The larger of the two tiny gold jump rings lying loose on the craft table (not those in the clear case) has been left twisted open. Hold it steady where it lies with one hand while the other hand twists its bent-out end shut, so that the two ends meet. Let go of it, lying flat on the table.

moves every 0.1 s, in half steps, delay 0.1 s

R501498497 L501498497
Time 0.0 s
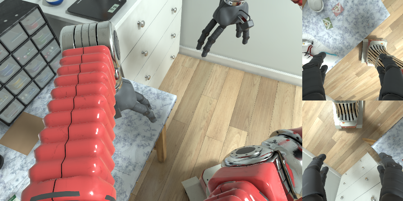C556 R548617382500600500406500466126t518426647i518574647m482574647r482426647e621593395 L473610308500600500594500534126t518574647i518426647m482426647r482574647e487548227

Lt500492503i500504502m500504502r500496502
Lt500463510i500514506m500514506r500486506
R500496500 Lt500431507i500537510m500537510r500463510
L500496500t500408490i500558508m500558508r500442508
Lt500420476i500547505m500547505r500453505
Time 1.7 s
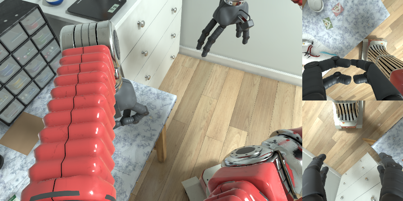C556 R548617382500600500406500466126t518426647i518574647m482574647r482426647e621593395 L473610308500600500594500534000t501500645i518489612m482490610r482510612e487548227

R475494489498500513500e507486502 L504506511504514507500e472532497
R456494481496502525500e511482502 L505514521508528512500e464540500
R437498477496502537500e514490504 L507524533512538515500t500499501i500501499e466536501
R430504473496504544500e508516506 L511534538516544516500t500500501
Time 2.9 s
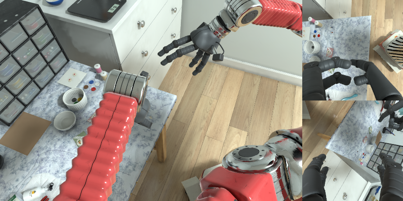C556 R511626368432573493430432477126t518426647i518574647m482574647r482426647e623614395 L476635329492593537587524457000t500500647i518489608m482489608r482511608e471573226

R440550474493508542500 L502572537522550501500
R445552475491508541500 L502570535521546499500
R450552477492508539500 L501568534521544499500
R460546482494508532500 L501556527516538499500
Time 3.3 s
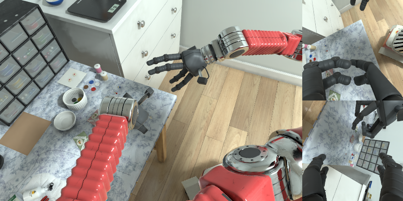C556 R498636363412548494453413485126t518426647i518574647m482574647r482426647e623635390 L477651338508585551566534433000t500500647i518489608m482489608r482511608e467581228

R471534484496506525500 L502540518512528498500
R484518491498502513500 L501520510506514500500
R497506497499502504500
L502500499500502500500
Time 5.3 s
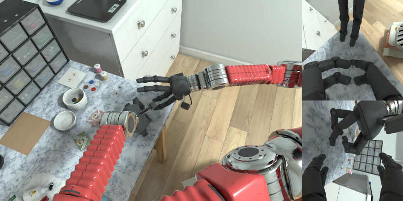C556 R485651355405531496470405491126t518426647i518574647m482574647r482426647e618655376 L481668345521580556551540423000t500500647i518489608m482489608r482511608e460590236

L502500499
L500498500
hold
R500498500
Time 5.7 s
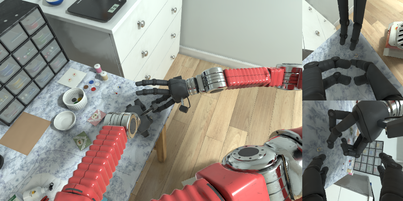C556 R485653354405531496470405491126t518426647i518574647m482574647r482426647e618656375 L481670345521580556551540424000t500500647i518489608m482489608r482511608e460591237

hold
hold
R496502495
R492508494503502501500
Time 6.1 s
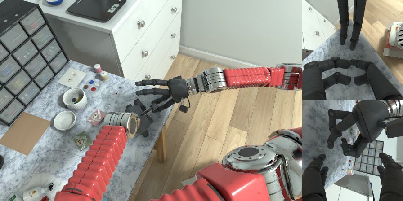C556 R485653355405531496470405491126t518426647i518574647m482574647r482426647e618656375 L481670345521580556551540424000t500500647i518489608m482489608r482511608e460591237

R489510493
R492512494
R494512496
R496508495
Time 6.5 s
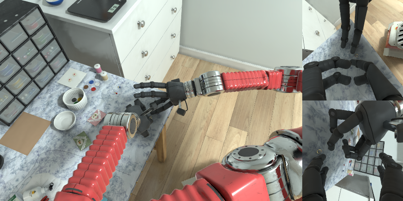C556 R483655354405530497470405490126t518426647i518574647m482574647r482426647e616657373 L481670345521580556551540424000t500500647i518489608m482489608r482511608e460591237

R499502496
R499502498
R499502498
hold
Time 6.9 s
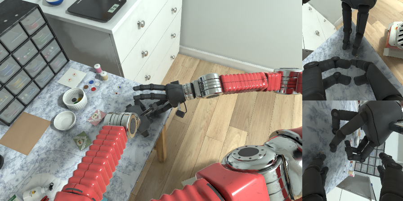C556 R482657353405530497470405490126t518426647i518574647m482574647r482426647e616658372 L481670345521580556551540424000t500500647i518489608m482489608r482511608e460591237

R501502497
hold
Rt500497499
hold
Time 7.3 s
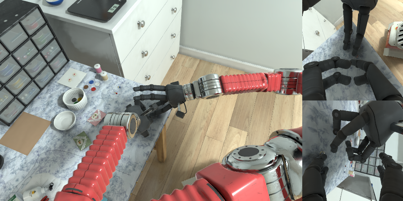C556 R482658353405530497470405490126t518428647i518574647m482574647r482426647e616658371 L481670345521580556551540424000t500500647i518489608m482489608r482511608e460591237

hold
Rt500495498 L506502500
L513506502
L515508501499498498500
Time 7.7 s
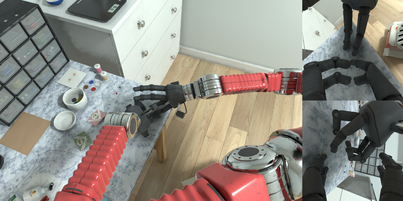C556 R482658353405530497470405490126t518428647i518574647m482574647r482426647e616658371 L481670345521580556551540424000t500500647i518489608m482489608r482511608e459592237

Rt501494498 L511508501
L506506500500500500500
L504504501
Rt501493497 L502502499
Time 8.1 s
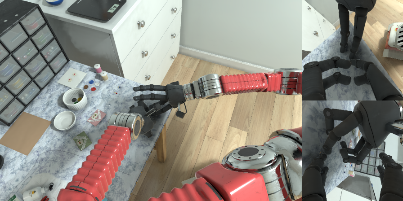C556 R482658353405530497470405490126t518428647i518574647m482574647r482426647e616658371 L484673346521580556551539424000t500500647i518489608m482489608r482511608e459593238

L499502498
L499502498
Rt500493497 L500502500
Rt500493497 L500504500t499501501
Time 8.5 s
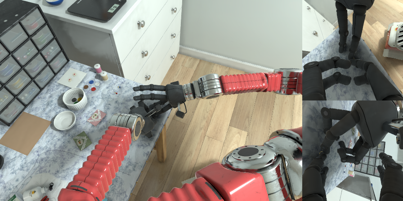C556 R482658353405530497470405490126t519427647i518574647m482574647r482426647e616658371 L484673345521580556551539424000t501499646i518489608m482489608r482511608e459593238

L498504501t499502501
Rt500493497 L499506503
Rt500492497 L499506503t499504501
R500504500 L498506501
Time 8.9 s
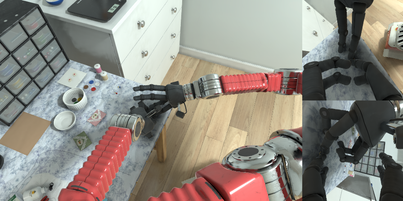C556 R482658353405530497471405490126t518427647i518574647m482574647r482426647e616658371 L484674345521580556551540424000t500498646i518489608m482489608r482511608e458594239

Lt500505502
Rt501492496 L500504500
L500506500t499505502
hold
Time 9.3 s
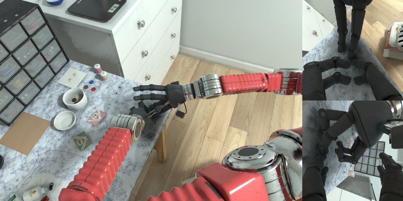C556 R482658353405530497471405490126t518427647i518574647m482574647r482426647e616658371 L484675346521580556551540424000t500498646i518489608m482489608r482511608e458594239

Rt501491496 Lt499506503
Lt499508504
Lt499509504
Lt500508503
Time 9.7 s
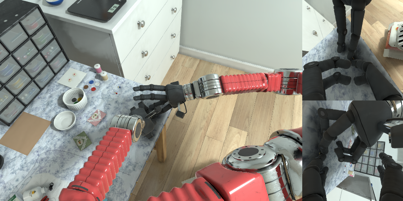C556 R482658353405530497471405490126t519427646i518574647m482574647r482426647e616658371 L484675345521580556551540424000t500497646i518489608m482489608r482511608e458594239

Lt500509503
Lt500509503
Rt500490496 L500500500t499510504
L500496500
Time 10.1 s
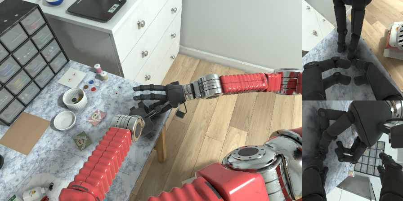C556 R482658353405530497471405490126t519427646i518574647m482574647r482426647e616658371 L484675346521580556551540424000t501498645i518489608m482489608r482511608e458594239

L498494501
L497494497t499509503
R500502500 L494492494
R499500498 L491490492t499505502
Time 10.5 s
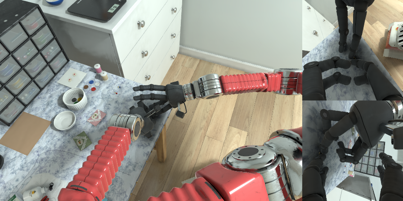C556 R482658353405530497471405490126t518426647i518574647m482574647r482426647e616658371 L484674346521580556551540424000t500502648i518489608m482489608r482511608e459593239

R497498499 L487488492
R499498498 L485488493
R499496498 L484488491t501494498
R497494499t501494498 L484488491t501493497
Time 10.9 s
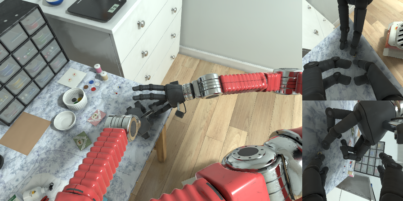C556 R482657352405530497470405490126t518424646i518574647m482574647r482426647e616658371 L481672344521580556551540424002t499507650i518489608m482489608r482511608e460591237

R497490499 L487488492
R503484501t500497499 L487486492t500497499
R515472512t500499500 L482480489
R527460523499500498500t500505502 L477472489
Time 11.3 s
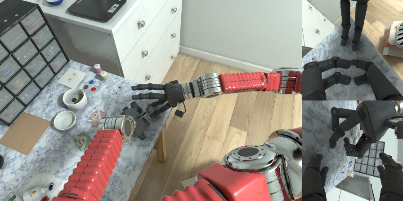C556 R481655352405530497470405490126t519419644i518574647m482574647r482426647e615657372 L478670342521580556551539424000t500501647i518489608m482489608r482511608e461589235

R538458531t500507503e531468540 L472468486
R542462536e538470542 L468472486
R536474530e534480531 L473480488
R522488520e522492516 L484492491
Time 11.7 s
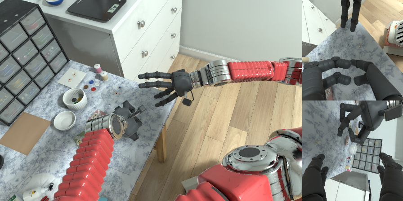C556 R489647359405531497469405491126t519424646i518574647m482574647r482426647e621652380 L472664339521580556551540424000t500500647i518489608m482489608r482511608e464585231

R510494509t500501500e511496507 L490496495
Re503500503
R501498497
hold
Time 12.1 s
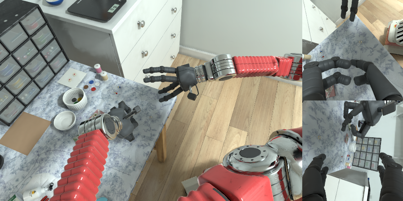C556 R492646362405531497469405491126t519426647i518574647m482574647r482426647e624650382 L469663338521580556551540424000t500500647i518489608m482489608r482511608e464585230

hold
hold
hold
hold
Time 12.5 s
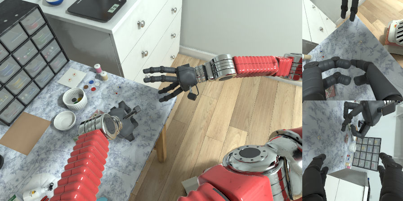C556 R492646362405531497469405491126t519426647i518574647m482574647r482426647e624650382 L469663338521580556551540424000t500500647i518489608m482489608r482511608e464585230

hold
hold
hold
hold
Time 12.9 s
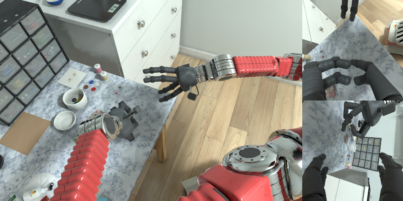C556 R492646362405531497469405491126t519426647i518574647m482574647r482426647e624651382 L469663338521580556551540424000t500500647i518489608m482489608r482511608e464585230

hold
hold
hold
hold
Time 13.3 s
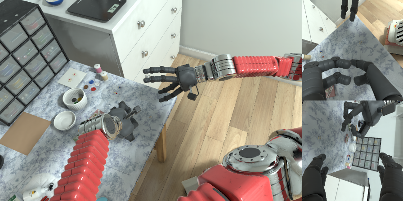C556 R492646362405531497469405491126t519426647i518574647m482574647r482426647e624651382 L469663338521580556551540424000t500500647i518489608m482489608r482511608e464585230

hold
hold
hold
hold
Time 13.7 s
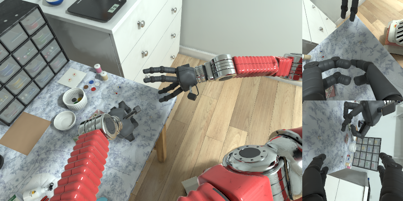C556 R492646362405531497469405491126t519426647i518574647m482574647r482426647e624651382 L469663338521580556551540424000t500500647i518489608m482489608r482511608e464585230

done
